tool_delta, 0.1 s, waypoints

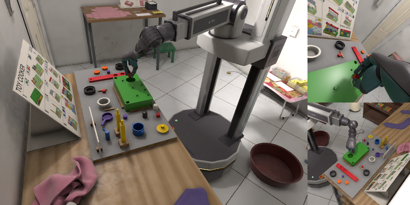R -96 515 892, 0 100 0, -82 0 57, 9, tips 15 33 122, 24 58 122, 6 57 122, -8 28 65, -17 31 56. Base. Camera 1473, 2 61 79, 100 -4 0

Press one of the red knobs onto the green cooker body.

R491452510501499503491t502517494i498491497m500492496r500500499l501500501 B501500500
